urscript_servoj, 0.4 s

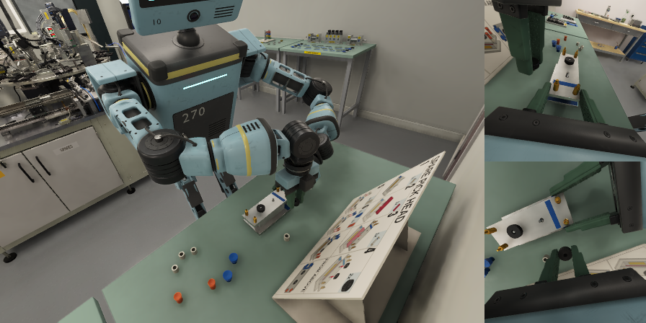R joints 103 8 -87 72 -99 89 -109, 542 -6 930, 1 0 -100, 13 99 0, 24. L joints 79 41 -83 95 -48 33 -78, 475 21 898, 2 -93 -37, -100 -2 -1, 54. Torso joints 454. Base. Camera 815 -382 1424, -64 48 -60, 64 76 -9
servoj([1.7905, 0.1368, -1.5195, 1.2506, -1.7204, 1.5563, -1.8969]) # right
rq_move(199) # right
servoj([1.3765, 0.7077, -1.4545, 1.6616, -0.8360, 0.5730, -1.3579]) # left
rq_move(129) # left
set_torso([0.454])
set_base([0.000, 0.000, 0.0000])

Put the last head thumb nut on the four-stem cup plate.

servoj([1.8146, 0.2102, -1.5430, 1.4217, -1.6906, 1.5623, -2.5125]) # right
rq_move(255) # right
rq_move(153) # left
